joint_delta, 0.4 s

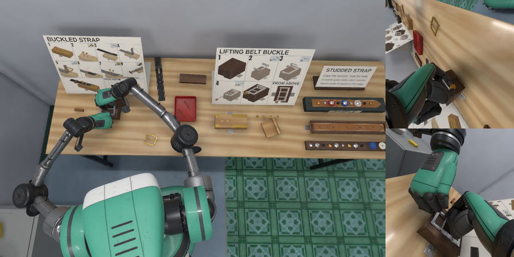R joints 91 1 -65 47 105 -67 -55, 603 149 62, -1 26 -97, -3 97 26, 0, tips 21 44 81, 17 48 125, 6 43 74, -10 40 66, -22 38 60. L joints 70 54 -49 114 74 -72 -68, 560 159 53, 65 16 -74, 17 92 34, 1, tips 15 -35 123, 16 -59 125, 7 -44 67, -10 -40 60, -21 -40 54. Torso joints 168. Base. Camera 121 -187 1149, 28 -5 -96, -16 -99 1

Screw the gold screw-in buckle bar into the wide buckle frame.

R501499499497499499499500t500500500i500500500m500500500r500499500l500500500 L624397333510290308542499t502495500i501505499m500499496r500499497l500499497 T499 B500500500
